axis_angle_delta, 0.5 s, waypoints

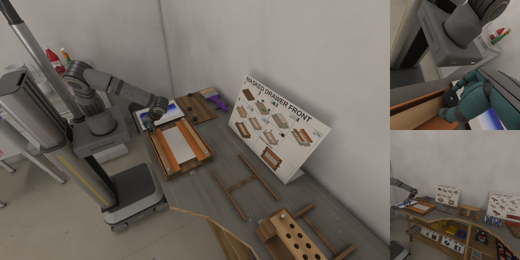R 284 -176 59, 0 0 -100, -51 86 0, 24, tips 12 14 105, 13 65 105, 5 36 62. Base. Camera 228 -887 703, 28 65 -71, 89 -45 -5

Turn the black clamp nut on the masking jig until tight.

gripper: 0.0; thumb: 0.2 2.1 -0.4; index: 0.2 -2.1 -0.4; middle: 0.0 0.0 -0.1
